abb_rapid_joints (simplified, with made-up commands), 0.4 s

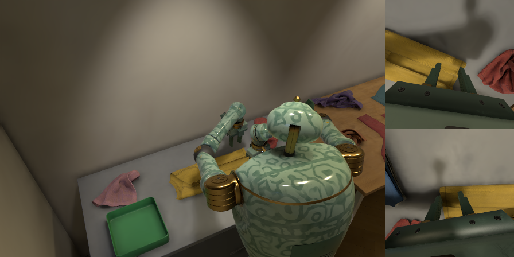R joints 87 24 -88 115 113 -113 110, 409 -54 57, 0 0 -100, -30 95 0, 39. L joints 78 0 -58 69 107 -138 -54, 562 -1 87, -1 1 -100, 29 -96 -1, 42. Torso joints 240. Base. Camera -498 451 1152, 75 -16 -64, -26 -96 -6
T_ROB_R: MoveAbsJ [87.1,23.9,-87.6,114.8,113.2,-113.2,110.0], v10, fine, tool0;
T_ROB_R: g_MoveTo 38.8;
T_ROB_L: MoveAbsJ [78.3,0.0,-58.3,68.6,107.1,-138.0,-54.3], v10, fine, tool0;
T_ROB_L: g_MoveTo 41.7;
Set_torso [240.1];
Set_base [0.0,0.0,0.0];

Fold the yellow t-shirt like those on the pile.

T_ROB_R: MoveAbsJ [86.7,23.9,-89.3,114.2,111.0,-110.8,117.9], v30, fine, tool0;
T_ROB_L: MoveAbsJ [74.9,-5.3,-56.7,61.8,95.9,-131.4,-70.6], v150, fine, tool0;
Set_base [0.0,-0.2,0.0];
